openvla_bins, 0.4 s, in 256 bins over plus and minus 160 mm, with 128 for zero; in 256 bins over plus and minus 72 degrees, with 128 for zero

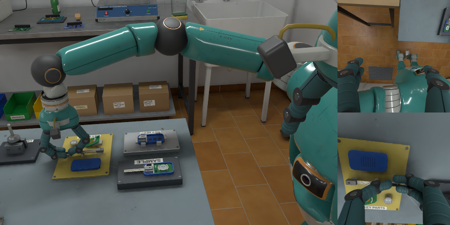R -262 109 766, -1 86 52, -97 12 -22, 3, tips 0 -12 130, 12 6 130, -12 11 132. L 150 52 287, 2 85 53, -9 -52 85, 126, tips 0 75 145, 12 -74 147, -12 -74 147. Base. Camera 507, -2 -85 -53

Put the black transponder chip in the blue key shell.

128 126 127 128 129 128 0 128 128 128 128 128 128 128 128 128 128 128 128 128 128 128 255 128 128 128 128 128 128 128 128 128 128 128 128
